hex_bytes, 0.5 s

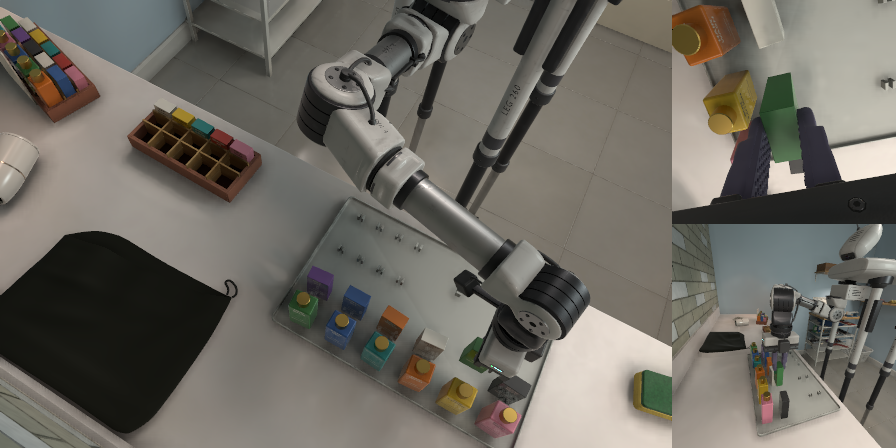R 268 757 188, 0 100 0, 49 0 87, 21. Base. Camera 901, 5 89 46, 100 -5 0

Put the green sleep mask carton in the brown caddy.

CD38E9612800800800FF4800800800
